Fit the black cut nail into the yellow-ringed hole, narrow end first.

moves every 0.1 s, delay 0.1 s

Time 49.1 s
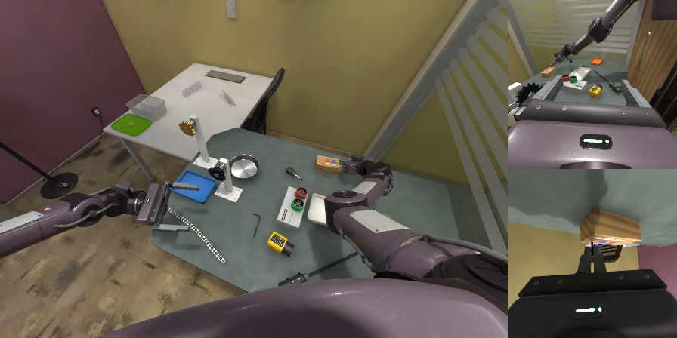C552 R606672396478558579404502472005e556606297 L458622312599508494493509401110e372565249 E489552

R500505499
R500503499
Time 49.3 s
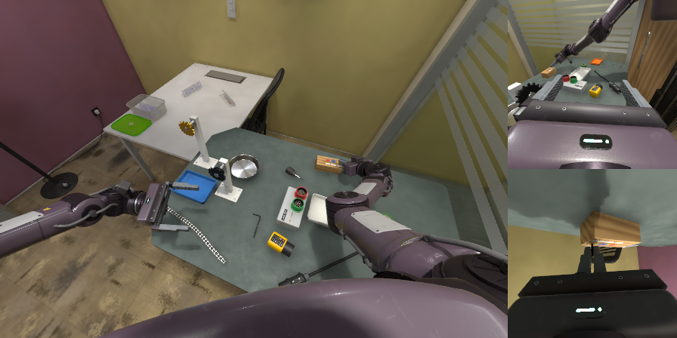C552 R606674396478558579404502472005e557606297 L458622312599508494493509401110e372565249 E489552

R500502499
hold
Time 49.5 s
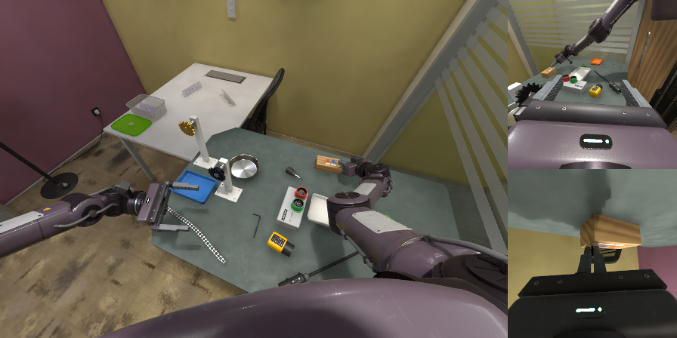C552 R606674396478557579404502472005e557606297 L458622312599508494493509401110e372565249 E489552

hold
hold
R500500499500500500523
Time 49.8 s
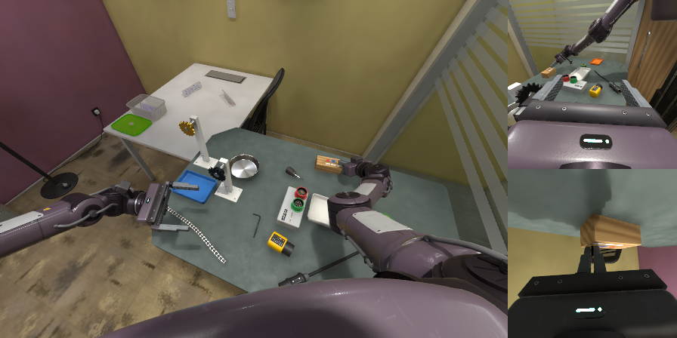C552 R606674396478557579404502472005e558606297 L458622313599508494493509401110e373565249 E489552

hold
hold
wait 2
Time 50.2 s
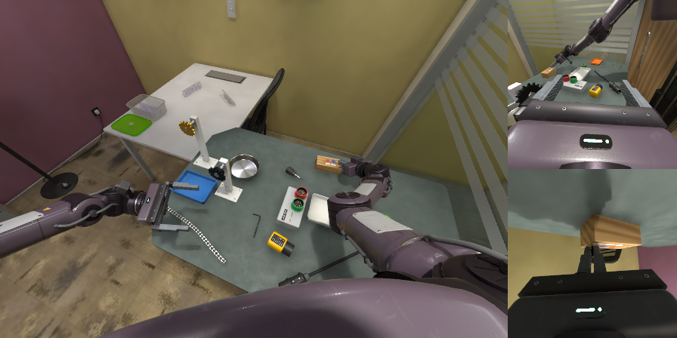C552 R606674396478557579404502472010e558606297 L458622313599508494493509401110e373565249 E489552

hold
hold
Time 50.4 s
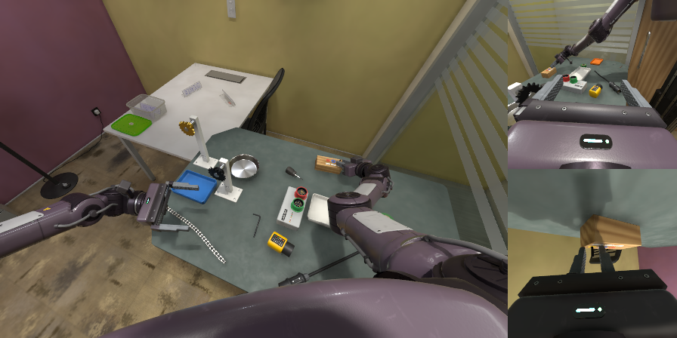C552 R606674396478557579404502472028e558606297 L458622312599508494493509401110e372565249 E489552

hold
hold
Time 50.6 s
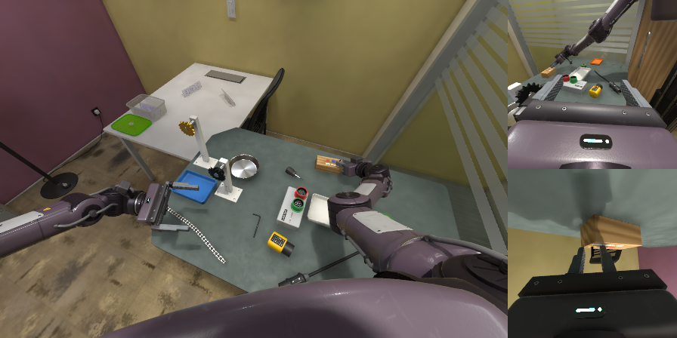C552 R606674396478557579404502472028e557606297 L458622312599508494493509401110e372565249 E489552

hold
R500496497
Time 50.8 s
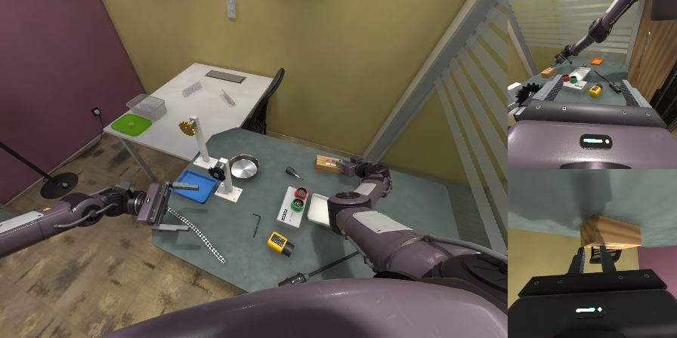C552 R606674396478557579404502472028e558606297 L458622312599508494493509401110e372565249 E489552

R501491494
R503483489e487497504
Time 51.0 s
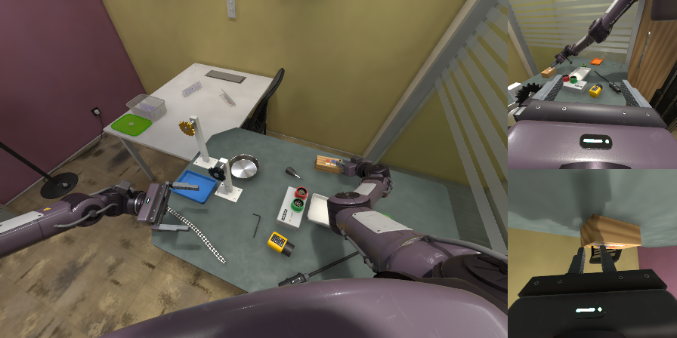C552 R606673395478557579404502472028e556606297 L458622312599508494493509401110e372565249 E489552

R505476483
R506473478
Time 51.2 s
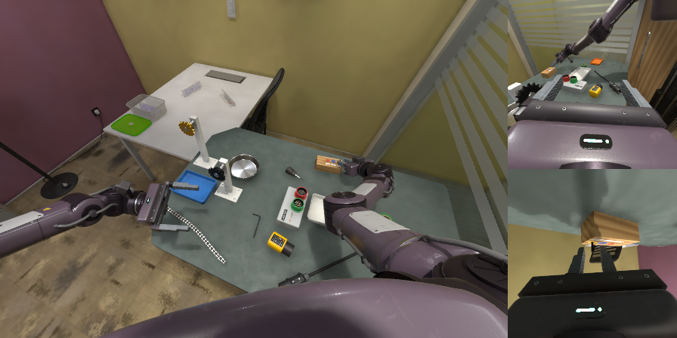C552 R607671393478557579404502472028e553606297 L458622312599508494493509401110e372565249 E489552

R507474475
R507477476
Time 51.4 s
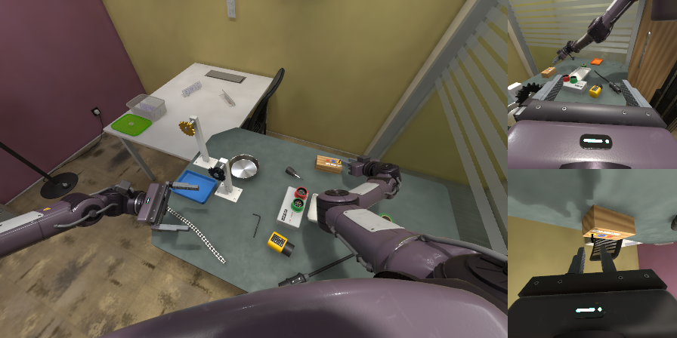C552 R608665389479557579404502472028e549605298 L458622312599508494493509401110e373565249 E489552

R506482479
R504488486
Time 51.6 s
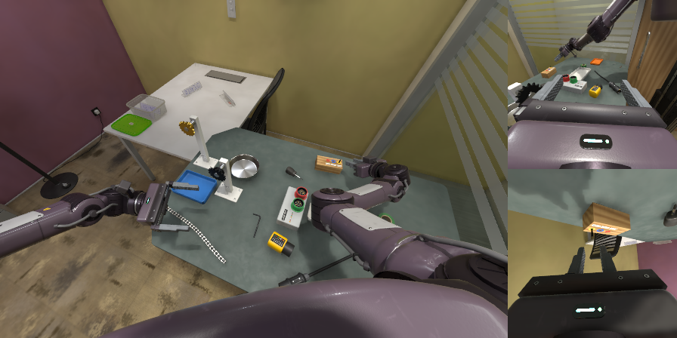C552 R610659382479557579404503472028e545603300 L458622312599508494493509401110e373565249 E489552

R502495494
hold
